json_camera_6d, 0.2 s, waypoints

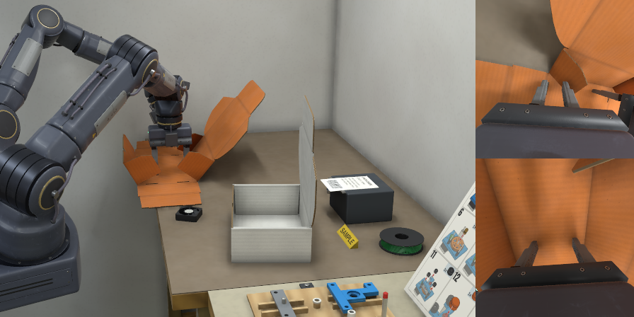R -180 28 1767, 0 95 32, 98 -7 19, 70. L -169 -48 1903, 41 91 10, 29 -2 -96, 30. Base. Camera 1459, 0 -95 -32
{"right": {"position": [-0.180, 0.028, 1.767], "rotation": [-0.201, -0.316, 0.927, 0.980, -0.068, 0.189], "gripper": 0.070}, "left": {"position": [-0.169, -0.048, 1.903], "rotation": [0.867, -0.420, 0.268, 0.285, -0.022, -0.958], "gripper": 0.030}, "base": [0.000, 0.000, 0.000]}

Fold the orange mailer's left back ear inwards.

{"right": {"position": [-0.181, 0.036, 1.769], "rotation": [-0.201, -0.315, 0.928, 0.980, -0.067, 0.189], "gripper": 0.070}, "left": {"position": [-0.183, -0.066, 1.928], "rotation": [0.877, -0.440, 0.194, 0.240, 0.052, -0.969], "gripper": 0.030}, "base": [0.000, 0.000, 0.000]}
